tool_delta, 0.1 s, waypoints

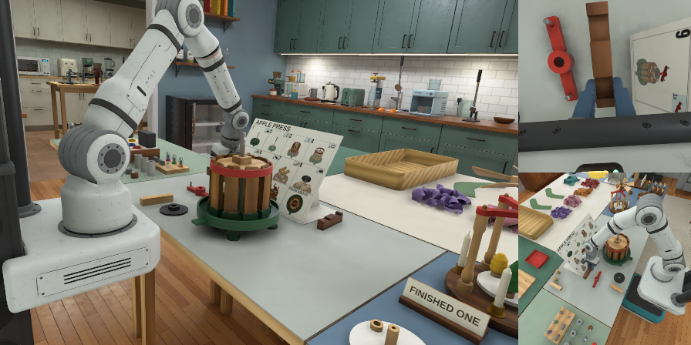R -106 353 1221, -17 96 20, 76 0 64, 21. Base. Camera 428, 2 26 96, 100 -7 0

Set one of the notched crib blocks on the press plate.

R498477442500499500490 B500500500
